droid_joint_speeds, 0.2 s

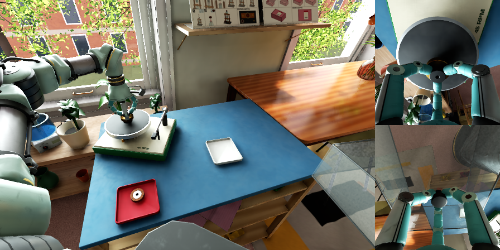R joints 126 60 -94 107 -119 142 86, 398 -332 302, 0 0 -100, 0 100 0, 15, tips 0 -13 144, 14 10 144, -13 10 145. L joints 112 58 -118 68 -108 104 -158, 530 510 127, 0 0 -100, -67 -74 0, 25, tips 0 21 132, 18 -9 133, -18 -10 132. Torso joints 250. Base. Head 24 38. Camera 105 35 533, 72 32 -62, 41 -91 0

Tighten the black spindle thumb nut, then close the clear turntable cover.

[0.00, 0.00, 0.00, 0.00, 0.00, 0.00, 0.00, 0.71, 0.000, 0.000, 0.000, 0.000, 0.000, 0.000, 0.000, 0.000, 0.000, -0.05, 0.01, 0.10, 0.00, -0.08, 0.05, 1.35, 0.79, 0.000, 0.019, 0.003, 0.018, -0.012, 0.006, -0.020, -0.012, 0.006, 0.000, 0.000, 0.000, 0.00, 0.00, 0.00]
